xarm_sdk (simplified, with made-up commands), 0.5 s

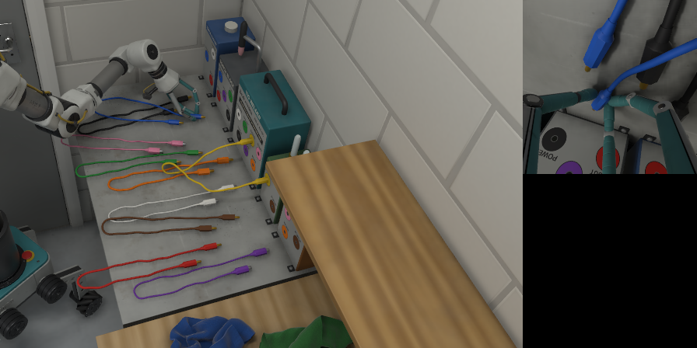R 696 -272 13, 35 -43 -83, 78 63 0, 12, tips 0 -26 200, 3 2 200, -6 2 201. Base. Camera -438 -1157 1372, 59 30 -75, 58 -81 13
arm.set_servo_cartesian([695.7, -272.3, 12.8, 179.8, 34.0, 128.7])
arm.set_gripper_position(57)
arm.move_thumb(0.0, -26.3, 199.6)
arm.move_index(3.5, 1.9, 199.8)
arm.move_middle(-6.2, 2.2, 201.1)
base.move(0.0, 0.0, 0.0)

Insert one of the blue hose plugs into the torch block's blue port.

arm.set_servo_cartesian([696.4, -273.2, 36.0, 179.8, 33.9, 130.2])
arm.set_gripper_position(165)
arm.move_thumb(0.0, 3.6, 189.3)
arm.move_index(-31.6, -18.4, 178.6)
arm.move_middle(32.8, -19.1, 178.6)
base.move(0.1, 0.0, 0.0)
